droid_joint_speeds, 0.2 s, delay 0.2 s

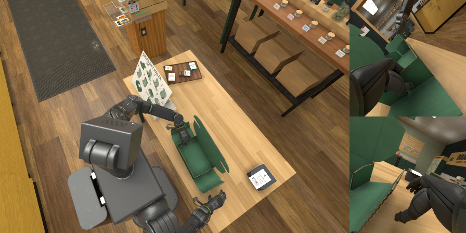R joints -27 24 -6 99 -12 -6 53, 392 -253 50, 44 27 -86, 90 -18 41, 64, tips 12 1 104, 18 78 106, 3 77 105, -10 78 102, -23 78 91. L joints 27 40 -64 78 104 -46 -87, 392 119 32, -2 -20 -98, 1 98 -20, 0, tips 11 -34 103, 21 -42 106, 5 -43 106, -9 -36 47, -18 -35 42. Torso joints 912. Base. Camera 132 -170 1219, 23 38 -90, 87 -50 1

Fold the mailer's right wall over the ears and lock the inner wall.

[-0.05, -0.11, -0.07, 0.33, -0.05, -0.30, -0.08, 0.21, 0.000, 0.000, 0.000, 0.000, 0.000, 0.000, 0.000, 0.000, 0.000, 0.000, 0.000, 0.000, 0.000, 0.000, 0.000, 0.00, 0.00, 0.00, 0.00, 0.00, 0.00, 0.00, 1.00, 0.000, 0.000, 0.000, 0.000, 0.000, 0.000, 0.000, 0.000, 0.000, 0.000, 0.000, 0.000, 0.000, 0.000, 0.000, 0.000, 0.000, 0.000, 0.00]
